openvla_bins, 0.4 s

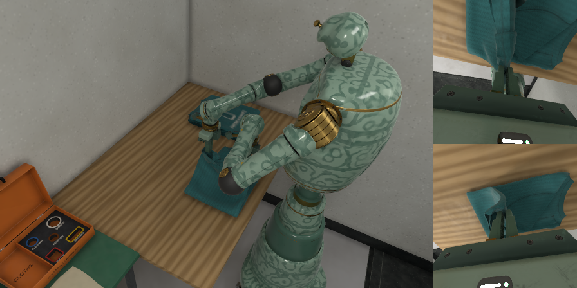R -33 20 1514, -6 75 66, 47 -57 68, 6. L 123 80 1457, -6 75 66, 46 -57 68, 6. Base. Camera 1203, 6 -75 -66

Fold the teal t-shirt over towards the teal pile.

133 122 133 126 126 127 17 132 121 134 126 127 128 10 128 128 128
